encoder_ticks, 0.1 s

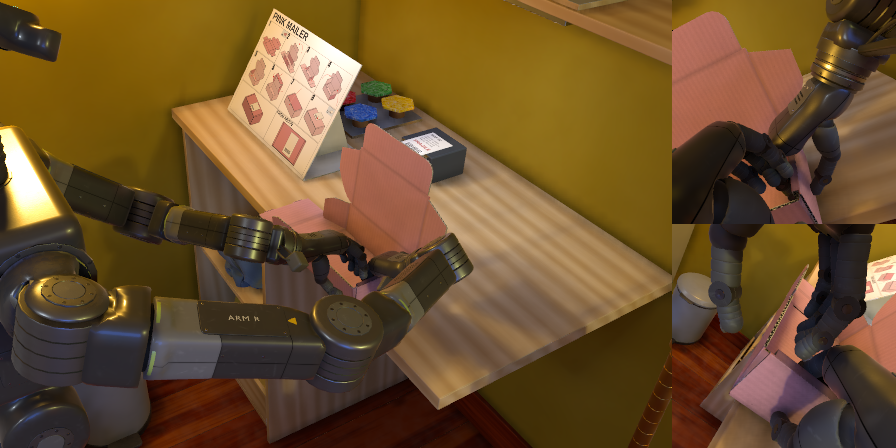R joints 74 22 -82 47 122 -67 -81, 570 -93 920, 0 14 -99, -4 99 14, 3, tips 18 48 119, 21 66 124, 3 66 125, -13 66 121, -27 84 110. L joints 47 7 -66 101 -6 -84 79, 507 -77 982, 38 -22 -90, -92 -13 -36, 40, tips 15 -19 124, 21 -75 125, 4 -75 125, -12 -75 122, -28 -77 109. Torso joints 358. Base. Camera -66 -849 1797, 47 67 -58, 83 -55 4
2885,2301,1119,2582,3438,1282,1130,3,18,48,119,21,66,124,3,66,125,-13,66,121,-27,84,110,2586,2128,1301,3202,1974,1089,2949,40,15,-19,124,21,-75,125,4,-75,125,-12,-75,122,-28,-77,109,358,0,0,2048

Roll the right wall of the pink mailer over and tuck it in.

2878,2293,1113,2569,3432,1285,1128,0,20,71,106,20,54,120,4,53,121,-12,64,120,-28,84,109,2581,2130,1298,3197,1970,1097,2952,41,15,-19,124,21,-75,125,4,-75,125,-12,-75,122,-28,-77,109,357,0,0,2048
